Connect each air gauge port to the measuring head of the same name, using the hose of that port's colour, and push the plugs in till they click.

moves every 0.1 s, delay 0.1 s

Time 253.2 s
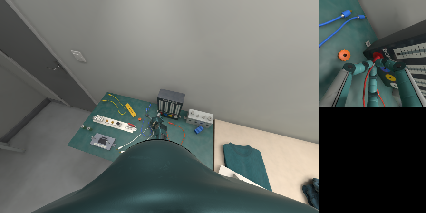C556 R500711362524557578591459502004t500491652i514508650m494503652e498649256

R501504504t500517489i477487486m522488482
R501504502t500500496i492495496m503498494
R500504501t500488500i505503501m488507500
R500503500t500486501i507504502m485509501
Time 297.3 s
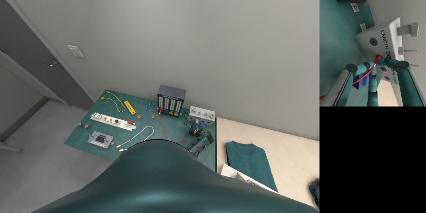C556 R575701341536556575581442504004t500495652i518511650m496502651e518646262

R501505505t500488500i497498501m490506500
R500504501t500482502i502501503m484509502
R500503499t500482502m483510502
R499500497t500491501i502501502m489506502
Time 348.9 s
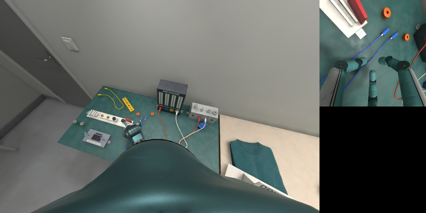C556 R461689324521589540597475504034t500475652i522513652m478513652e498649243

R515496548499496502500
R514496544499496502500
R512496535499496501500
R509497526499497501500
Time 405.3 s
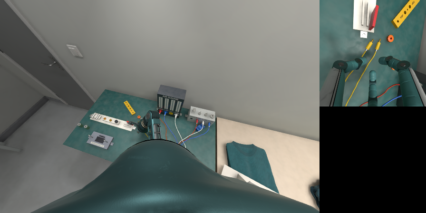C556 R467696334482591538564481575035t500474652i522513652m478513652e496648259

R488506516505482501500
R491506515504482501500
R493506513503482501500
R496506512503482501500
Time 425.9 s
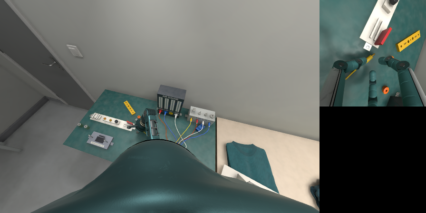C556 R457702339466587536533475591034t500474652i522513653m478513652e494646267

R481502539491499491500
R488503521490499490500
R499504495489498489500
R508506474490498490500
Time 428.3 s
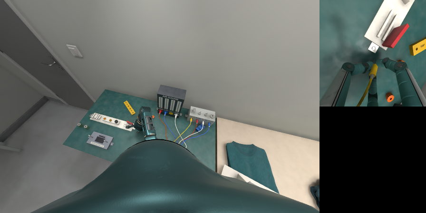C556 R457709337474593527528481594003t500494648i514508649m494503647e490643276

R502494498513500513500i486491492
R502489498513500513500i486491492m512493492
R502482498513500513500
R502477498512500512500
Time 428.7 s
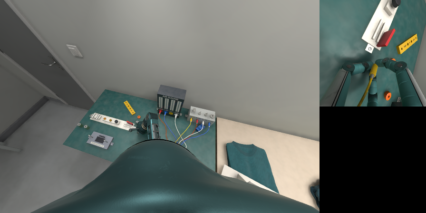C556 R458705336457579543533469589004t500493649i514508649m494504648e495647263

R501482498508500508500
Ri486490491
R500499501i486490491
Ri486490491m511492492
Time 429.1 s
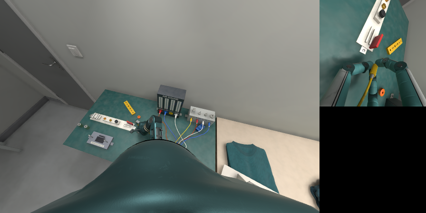C556 R458699336450570551536464586004t500493649i514508649m494504648e496648257

Ri486490491m511492492
Ri486490491m511492492
R500505500500500501500i486490491m511492492
R500511500501500502500i486490491m511492492
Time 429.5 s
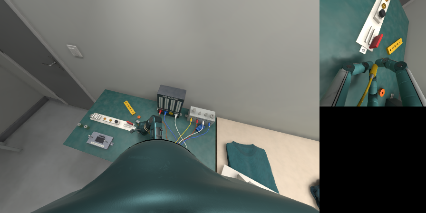C556 R458699336450570551536464586004t500493649i514508649m494504648e496648257

R500515500502499502500i486490491m511492492
R500518499502499503500i486490491m511492492
R500518499502500503500i486490491m511492492
R501516500502500503500i486489491m511492492
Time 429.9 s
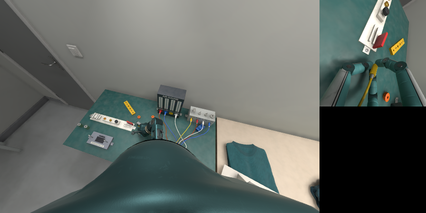C556 R458706336447567552537463585004t500493649i514508649m494504648e497648257

R501513500502500502500i486489491m511492492
R500509500t500508495i488491493m509493494
R500505500t500503498i495496497m504497497
Rt500499500i500500501m499500500
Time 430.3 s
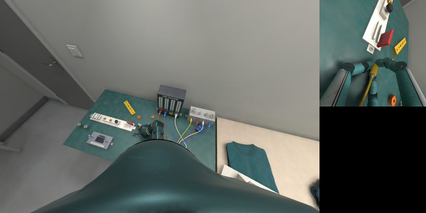C556 R458711336445564554538462584004t500493649i514508649m494504648e497648257

R500500500t500499500i501500500
Rt500498500i501501500m499501500
Rt500498500i501501499m498501500
Rt500494500i503502499m495503500
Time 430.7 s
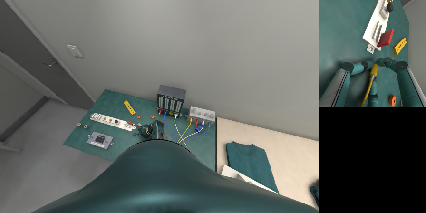C556 R458711336445564554538462584008t500491649i517510650m492505649e497648257

Rt500485502i509505501m488507502
Rt500482504i509505503m485509504
Rt500481505m484509505
Rt500483505i502501502m486508505
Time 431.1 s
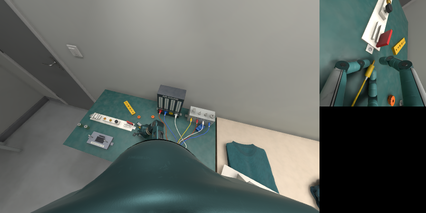C556 R458710337445564554538462584027t500482649i525514651m484509649e497648257

R500504498499500500500t500490504i498499500m492505503
R500504498t500499502i494496498m502499500
R500504498t500509497i483490492m514492494
R500502499t500518492i474485485m524486486
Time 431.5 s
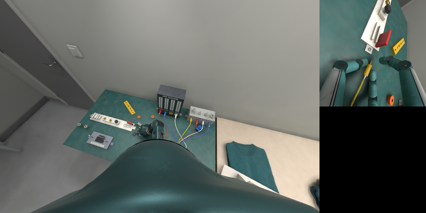C556 R458709337445564554538462584031t500478650i523514652m481511650e497648257

R500500500t500493503i503502503m494504503
R500497500t500488505m486508506
R501492499497500497500t500486505m484509507
R503488497493500493500t500490504m493504503
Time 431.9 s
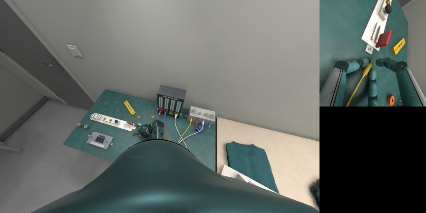C556 R458709336445565553538462585027t500477651i518510651m480511651e497648257

R504486496491500490500t500496501m499500500
R506487495489500488500t500502499
R508488494489500488500t500504499
R509489493490500489500
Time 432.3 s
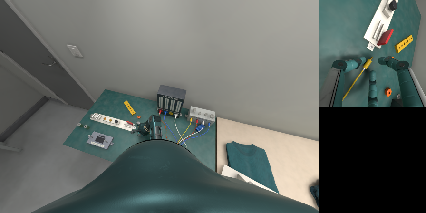C556 R460704334457579543533470590036t500472653i521512653m477513653e496648259

R507493495493500493500
hold
hold
hold
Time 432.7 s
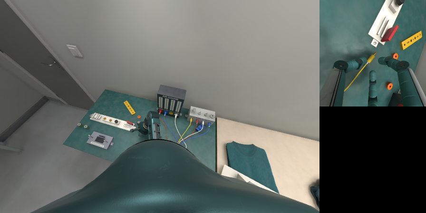C556 R463702332463586536530475592034t500474653i521512653m477513652e496647262

hold
R500501500
Re500493500
Re500487500
Re500483501
Re500484501
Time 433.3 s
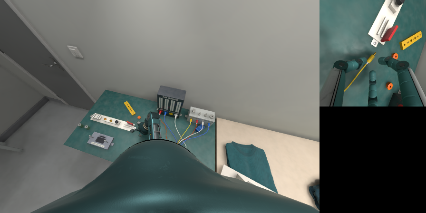C556 R463704332463586536530475592034t500474653i521512653m477513652e496647262

R500499500e500487501
Re500491501
hold
hold
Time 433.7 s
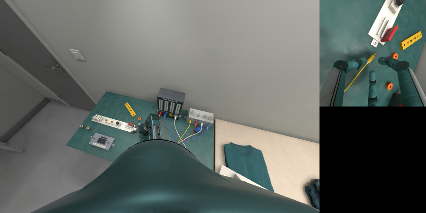C556 R463710332463586536530475592034t500474653i521512653m477513652e496647262

hold
hold
R499501500500499500500
R497503502497497496500
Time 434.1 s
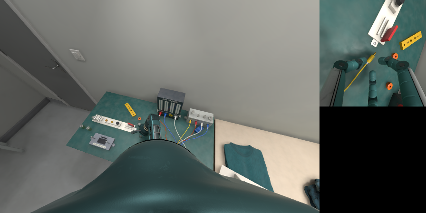C556 R463710332463586536530475592034t500474653i521512653m477513652e496647262

R496505504494494492500
R495506505492493490500
R496507504492493490500
R497506503492492490500
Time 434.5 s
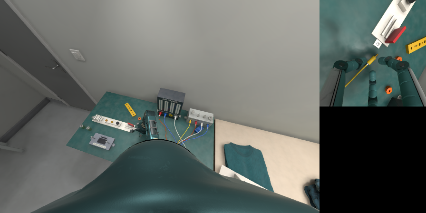C556 R461713333471592525520480596034t500474653i521512653m477513652e493645270

R498506502493492490500
R498507502493493490500
R498508501493494491500
R499506501496496494500
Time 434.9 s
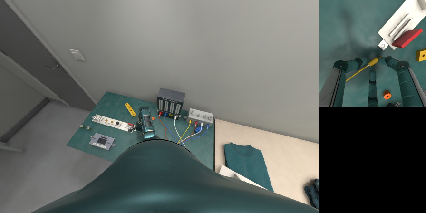C556 R461715334481597514508488599034t500474653i521512653m477513652e488640281

R500505500t500504500i497498500m502499500
R500507499t500506500i495497500m504498500
R501508500t500506500m504498500
R502507499t500506500i499500500m504497500
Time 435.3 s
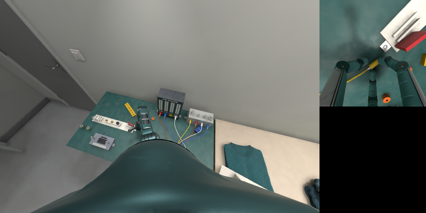C556 R460718334485598510504491599029t500479653i521512653m480512653e486638286

Rt500506500m504497500
Rt500505500m504497500
R501505499t500505500m501500500
Rt500505500m499501500
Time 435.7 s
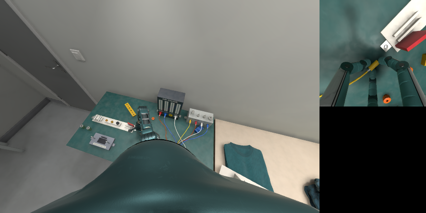C556 R460718335485598510504491599022t500485653i521512653m483510653e486637287

Rt500505500
Rt500501499i496498498m503499499
Rt500503498i492495497m508496497
R501504500500500501500t500507496i486492494m514492494
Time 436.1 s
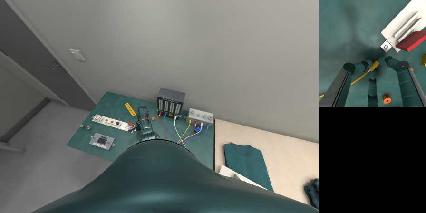C556 R460718334485598510504491599020t500489653i521512653m483510652e486637287

R501501499502500504500t500516491i477487488m522488487
R502497498504500508500t500524484i469483480m530483478
R502495498506500510500t500525483i474485483m530483477
R502496498507500511500t500522485i481489488
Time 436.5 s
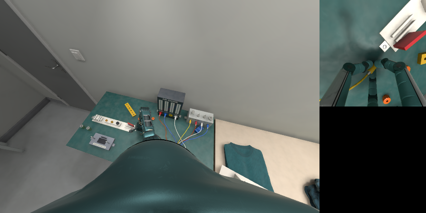C556 R461718334477596514504486599007t500493650i511506648m487508651e488640282

R502496498508500513500t500515490i487493493m524486483
R503495498508500514500t500513493i490495495m521487486
R503492499509500515500i490495495m521486486
R503490499510500516500t499513492m521486485
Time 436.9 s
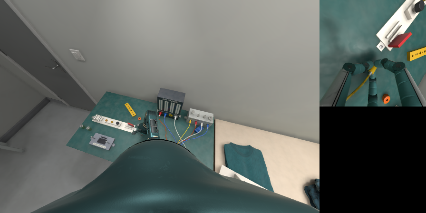C556 R461716333462589524507477597007t500493650i511506649m486508651e493644274

R503488498510500516500t499513492i489495495m521486485
R502487498509500515500t499514492i489495495m521485485
R501491499506500510500t499514492i489495495m521485485
Rt499514492i490496495m521485485
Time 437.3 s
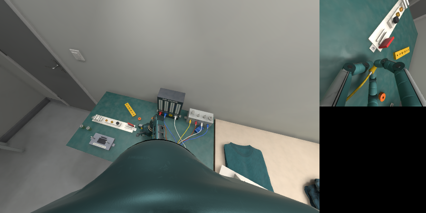C556 R461710333443574535514466593007t500493650i511507649m486508651e497647265

Rt499514491i490496494m521484484
Rt499514491i490496494m521484484
Rt499514491i490496494m521484484
Rt498513492i490496495m521483484
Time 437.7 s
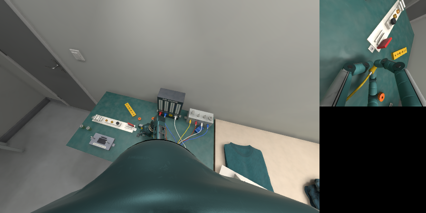C556 R462709333440571537515465592007t500493650i511507649m487508651e498647264

R504496501501504500500t498514492i490496496m521483484
R511489503502510501500t498514491i490497495m521483483
R518485504504514502500t498514491i490497495m521482483
R522485505505517502500t498514491i491497496m521482483
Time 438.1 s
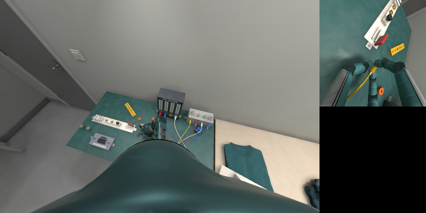C556 R465706334444570544524463590007t500493650i511507649m487508651e498648261

R525487507505518502500t498514491i491497496m522482483
R527490508505518502500t498514491i491498496m522482482
R528493509505519502500t498514491i492498496m522482482
R528495508505519502500t498514491i492498497m522481482
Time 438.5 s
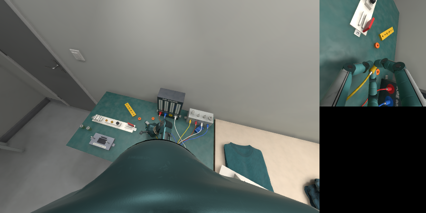C556 R476701337456564562547458577007t500493650i512507649m487508651e498649252

R529495508505518502500t498514491i492498497m522481482
R529494509506518502500t498511493i488496494m518484484
R528495509506519502500t500512493i483490488m518490488
R527496508505518501500t500491505i506504504m493504505
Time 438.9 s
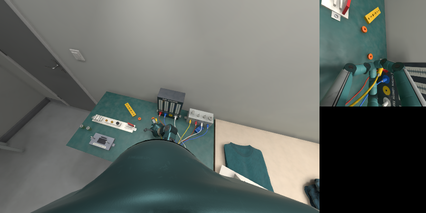C556 R489699342473558577567454558000t500497648i509505649m492505648e497649245

R517498505503511501500t500496505i503502504m496502505
Rt500498504i502501504m498501504
Rt500503501i498499501m502499501
R500500500t500505500i496498500m504497500
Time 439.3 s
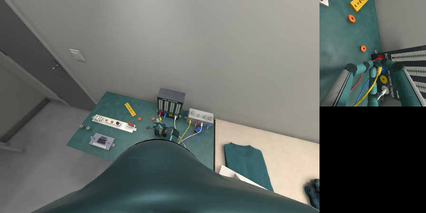C556 R495698343483554582575453547007t500493653i512507652m488507652e497649243

Rt500505500i495497500m505497500
Rt500505500m505497500
Rt500504499i495497499m506496499
Ri493496498m508496498
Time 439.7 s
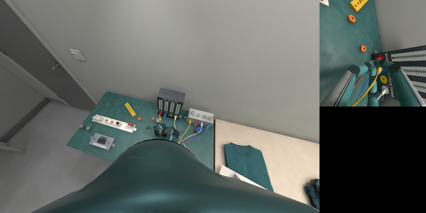C556 R495698343483555582575453547001t500496654i510506654m491505654e497649243

Ri493496499m508495498
Ri493496499m508495498
Rt500506497i492496497m507496496
Rt500516491i481489488m520488487
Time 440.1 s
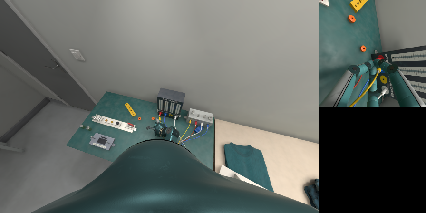C556 R495698343483555582575453547000t500494655i508505655m492504656e497649243

Rt500526484i470483476m531482475
Rt500531478i465480467m537479466
hold
hold
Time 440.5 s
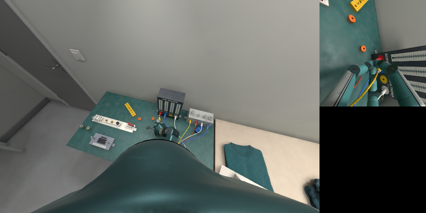C556 R495698343483555582575453547000t500495654i506504654m494503655e497649243

hold
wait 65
R495501499500499500500
R489503497500498501500
R485505495499497501500
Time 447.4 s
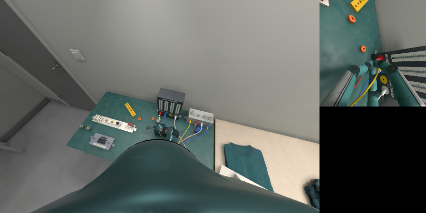C556 R495698343483554582575453547000t500495654i506503654m494503654e496649242

R482505494499496501500
R481505494499495501500
R480505494499494501500
R480506495498493501500
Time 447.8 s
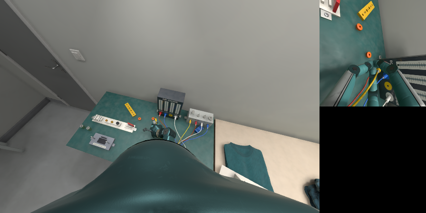C556 R488700341478555581573455551000t500495654i506503654m494503654e496649241

R482508495498493501500
R485512496499494501500
R489517497499494501500
R495519498499494501500
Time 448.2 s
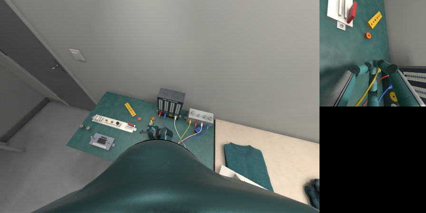C556 R480703339470557577568457559000t500495654i506503654m494503654e497649242

R499519499499495501500
R501516500499497501500
R500513500498498500500
R500511501493499496500
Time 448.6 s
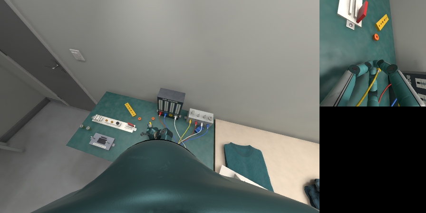C556 R478711338463557574564459564000t500495654i506503654m494503654e498649246

R500510501488499493500
R499509501485500492500
R499507502485500492500i467481470m535480468
R500504502488500493500t500519486i477487480m525486479
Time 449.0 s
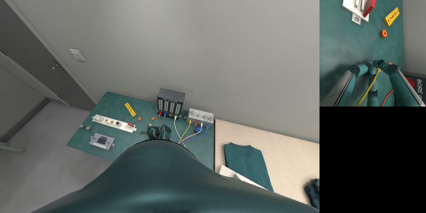C556 R478716338466567565561463570000t500495654i506503654m494503654e498649253

R501501501491500495500t500497495i498499493m503499493
R502499500493500496500t500483499i514508498m486508498
R502498501494500497500t500483499i515509500m484509499
R502498502494500497500t500485501
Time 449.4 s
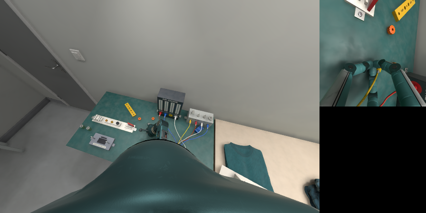C556 R478718338473581552558470576003t500490651i508505650m492505651e498648258

R501498502494500497500m493504501
R501499502
R501499501
R501499501500500500500
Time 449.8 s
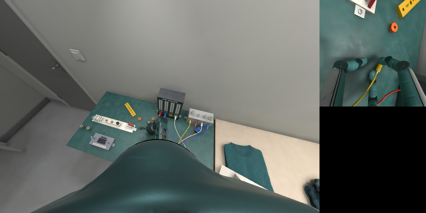C556 R479717339476586546557474578033t500475652i521512652m478512652e498647262

R501498500
hold
R500499500
hold
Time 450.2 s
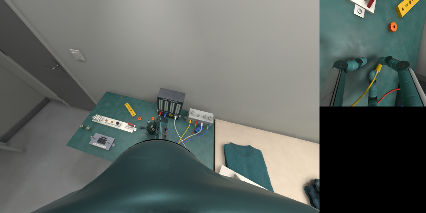C556 R479717339476586546557474578033t500475652i522512652m478513652e498647263

hold
hold
R502501501
R505502503
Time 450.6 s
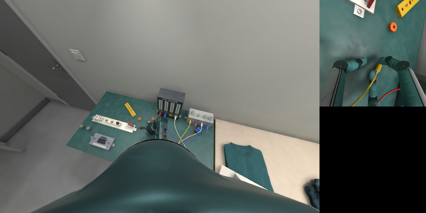C556 R479717339476586546557474578033t500475652i522512652m478513652e498647262

R507501504
R508501504
R509501504
R508500504
